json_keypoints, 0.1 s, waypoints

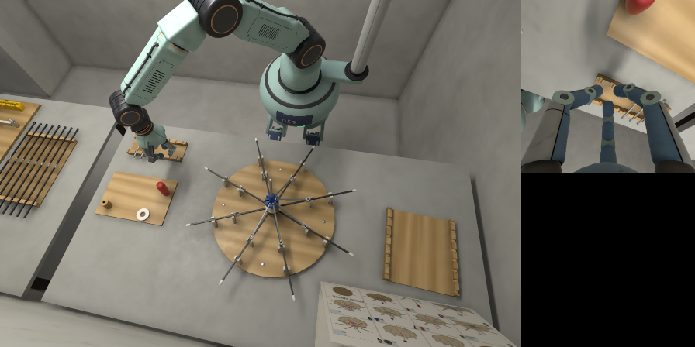R 333 -413 96, -10 4 -99, -8 -100 -3, 19, tips 0 -18 146, 15 9 146, -16 9 146. Base. Camera 793 63 929, -46 -14 -88, -20 98 -5
{"arm": {"points": [344.2, -417.2, 215.8, 334.4, -393.0, 97.0, 331.2, -432.3, 95.9], "thumb": [0.0, -17.6, 146.5], "index": [15.3, 8.9, 146.4], "middle": [-15.5, 8.9, 146.1]}, "base": [0.0, 0.0, 0.000]}

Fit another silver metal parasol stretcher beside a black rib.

{"arm": {"points": [330.5, -450.5, 209.0, 319.1, -426.3, 90.4, 315.1, -465.5, 89.3], "thumb": [0.0, -16.8, 146.8], "index": [15.0, 9.6, 146.1], "middle": [-15.2, 9.7, 145.7]}, "base": [0.0, 0.3, 0.000]}
